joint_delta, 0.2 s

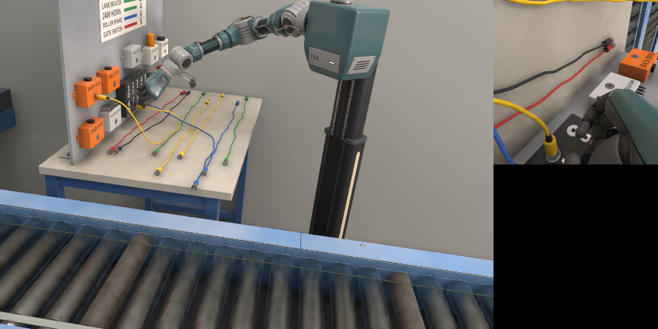R joints -25 73 7 98 53 -29 -57, 488 -528 949, 46 -64 -61, 60 73 -32, 9, tips 18 30 106, 18 64 108, 6 43 73, -10 41 63, -22 40 57. Torso joints 803. Base. Camera 1139 988 1486, -56 -71 -43, -81 58 9

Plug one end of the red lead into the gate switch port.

R493499507504497498502501t500500500i500501500m500500500r500500501l500500501 B500500500
